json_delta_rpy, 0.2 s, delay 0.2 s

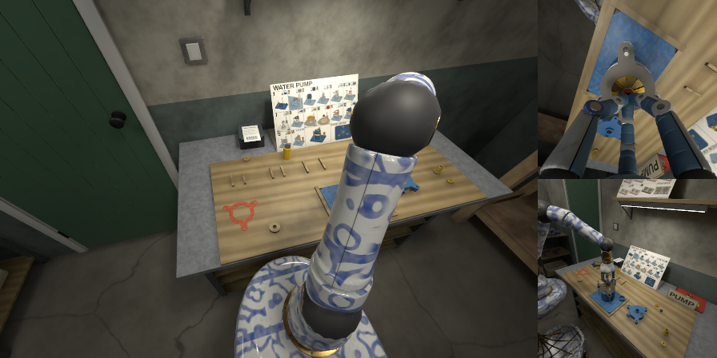R 378 -310 162, 1 0 -100, 100 -5 1, 0, tips 0 -5 147, 6 5 147, -7 5 147. Base. Camera 15 131 703, 62 -17 -77, -26 -97 0

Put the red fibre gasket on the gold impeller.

{"arm": {"position": {"x": -0.1, "y": -0.1, "z": 0.9}, "thumb": {"thumb_x": 0.0, "thumb_y": 1.2, "thumb_z": -1.2}, "index": {"index_x": -3.5, "index_y": -2.3, "index_z": -1.3}, "middle": {"middle_x": 3.2, "middle_y": -1.6, "middle_z": -1.4}}}
